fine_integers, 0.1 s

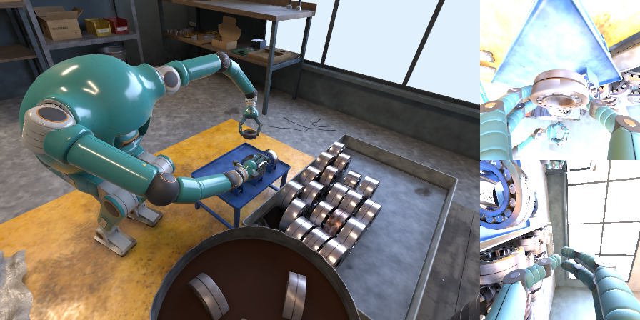R 598 309 447, 31 94 -13, 3 12 99, 0, tips 0 -7 142, 12 9 144, -12 9 144. L 403 602 386, 31 -63 -71, 90 44 0, 71, tips 0 44 145, 12 -45 146, -12 -42 146. Base. Camera 842 -551 1114, -31 74 -60, 90 42 5
59802,30875,44677,3410,21837,19232,0,0,-716,14209,1151,918,14424,-1152,940,14423,40294,60236,38579,12835,20632,-5311,7064,0,4380,14503,1151,-4548,14638,-1152,-4240,14650,0,0,0

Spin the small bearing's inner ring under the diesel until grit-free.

59795,30867,44694,3411,21840,19230,65,0,-702,14276,1152,733,14507,-1152,754,14506,40312,60258,38713,12825,20607,-5339,5593,0,-205,12944,1151,-589,13737,-1151,-394,13663,0,-3,-1
